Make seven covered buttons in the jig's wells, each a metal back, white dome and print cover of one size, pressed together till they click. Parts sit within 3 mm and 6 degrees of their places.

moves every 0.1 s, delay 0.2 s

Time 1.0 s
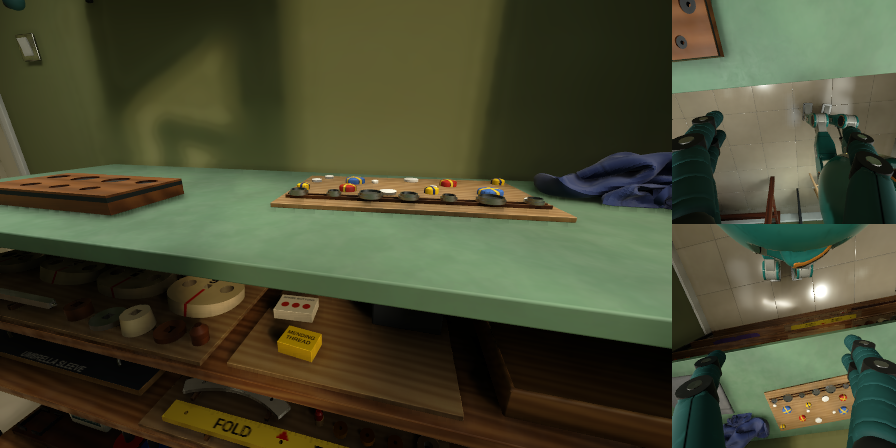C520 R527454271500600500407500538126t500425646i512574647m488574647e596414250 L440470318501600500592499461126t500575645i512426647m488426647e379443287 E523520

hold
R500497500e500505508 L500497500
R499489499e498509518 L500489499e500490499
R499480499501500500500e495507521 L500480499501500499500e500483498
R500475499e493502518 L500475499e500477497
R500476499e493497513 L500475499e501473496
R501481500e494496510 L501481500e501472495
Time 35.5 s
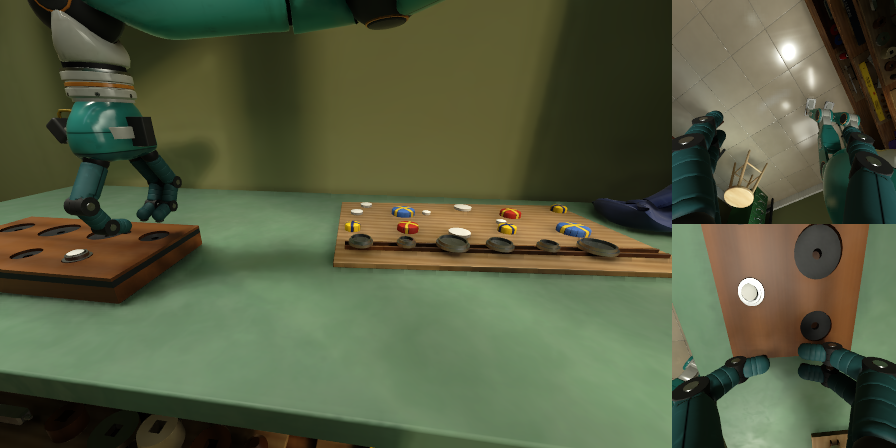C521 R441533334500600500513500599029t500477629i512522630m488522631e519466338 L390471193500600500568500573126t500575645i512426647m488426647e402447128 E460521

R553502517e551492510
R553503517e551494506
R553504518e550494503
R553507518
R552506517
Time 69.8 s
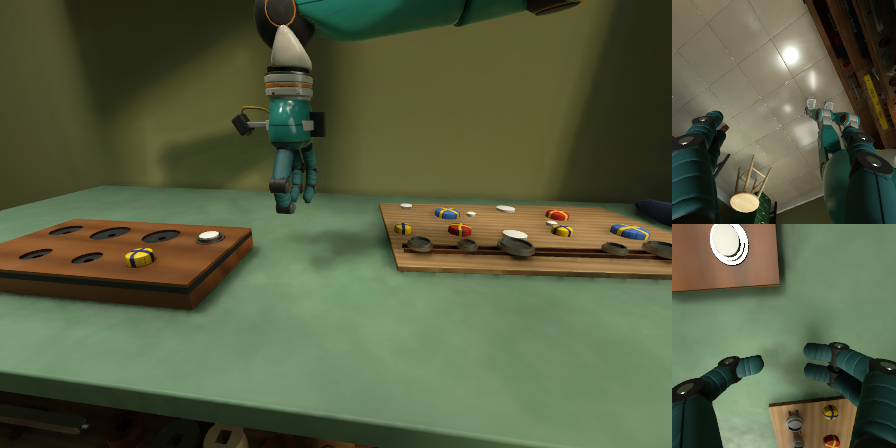C521 R487531349500600500515500599039t500471629i512527631m488527631e563459339 L387470194500600500569500572126t500575645i512426647m488426647e398446128 E460521

R554508515
R554508514
R554506514
R554504515
R554502515
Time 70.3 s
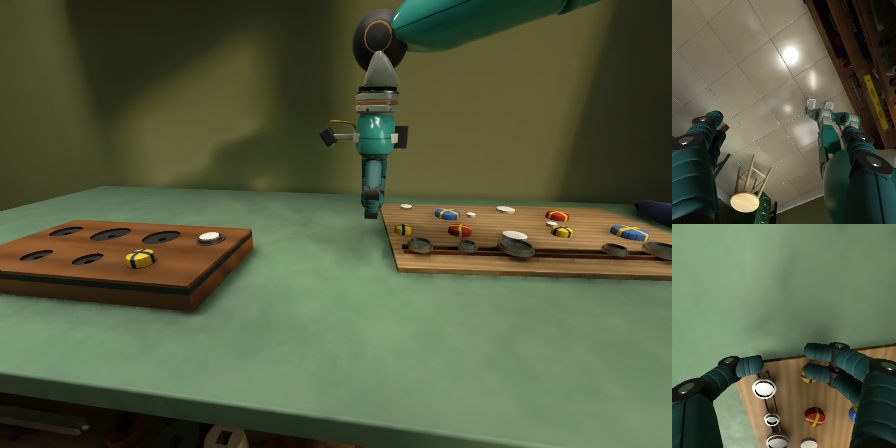C521 R517536357500600500515500599039t500471629i512527631m488528631e585454330 L387471194500600500569500572126t500575645i512426647m488426647e398447128 E460521

R554501514
R554500514
R554500514
R554499514
R554499514
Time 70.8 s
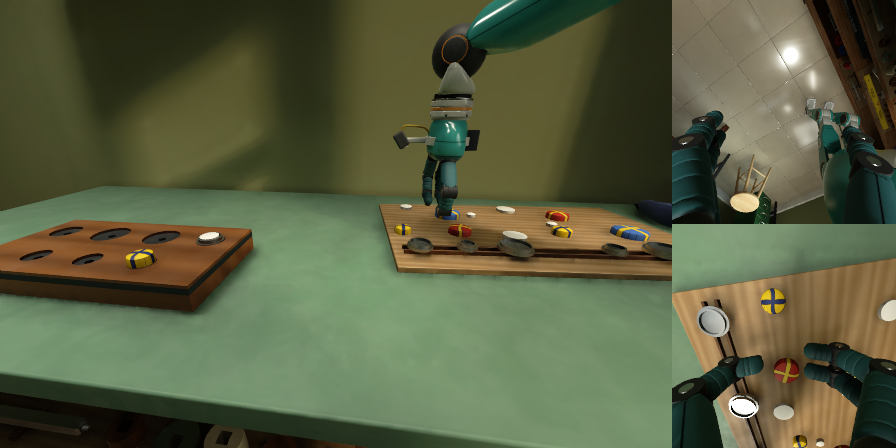C521 R546537365500600500515500599039t500471629i512527631m488528631e598446319 L387471194500600500569500572126t500575645i512426647m488426647e398447128 E460521

R554500514
R554500514
R554500514e507499492
R555500514
R552501514
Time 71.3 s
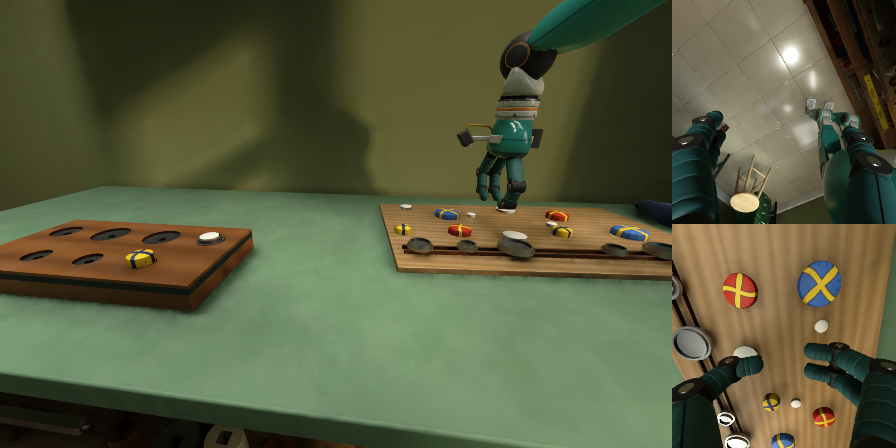C521 R576537372500600500515500599039t500471629i512527631m488528631e602442312 L387471194500600500569500572126t500575645i512426647m488426647e398447128 E460521

R552503513
R544504512
R536504510
R526503506
R516502504
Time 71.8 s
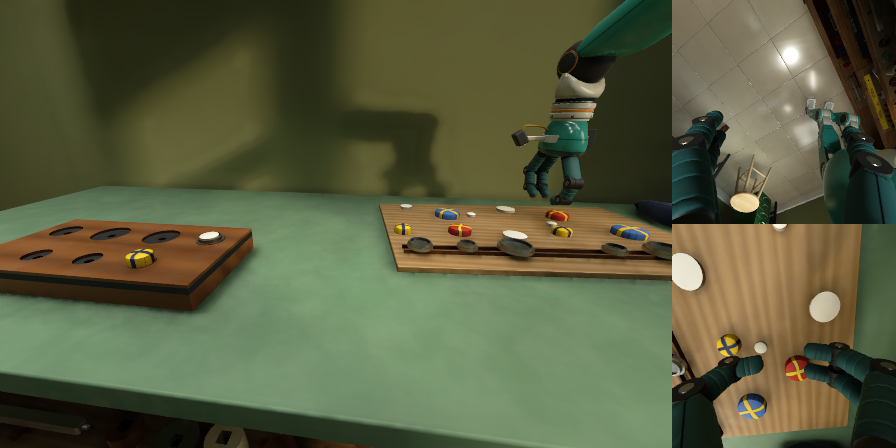C521 R602538379500600500515500599039t500471629i512527631m488528631e602444314 L387470194500600500569500572126t500575645i512426647m488426647e398447128 E460521

R508502502
hold
hold
R499500500500499500500
hold
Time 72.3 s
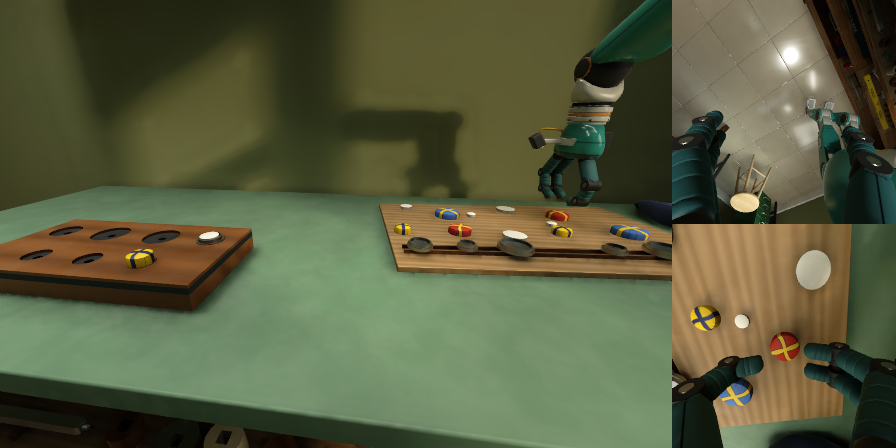C521 R608539381500600500515500599039t500471629i512527631m488528631e601445315 L387470194500600500569500572126t500575645i512426647m488426647e398447128 E460521

hold
hold
R500506500
R501512500
R501515500
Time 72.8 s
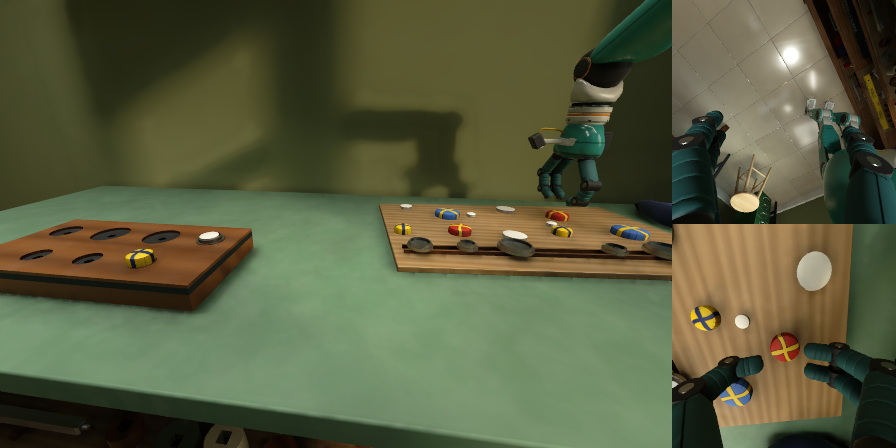C521 R608540381500600500514500599039t500471629i512527631m488528631e601446316 L387470194500600500569500572126t500575645i512426647m488426647e398447128 E460521

R500514500
R500511500
R500507500t500505500i500496500m500496500
R500504500t500506500i500495500m500495500
Ri500495500m500495500
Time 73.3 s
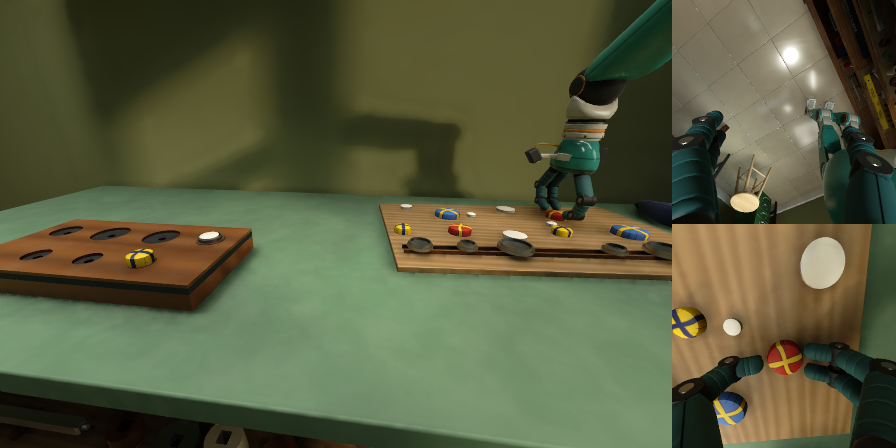C521 R608547381500600500514500599038t500472629i512527631m488527631e600448318 L387470194500600500569500572126t500575645i512426647m488426647e398447128 E460521

Ri500495500m500495500
Rt500497500i500495500m500500499
Rt500500499i500498499m500498499
R500501500t500506496i500495497m500494497
Rt500511495i500493496m500491497
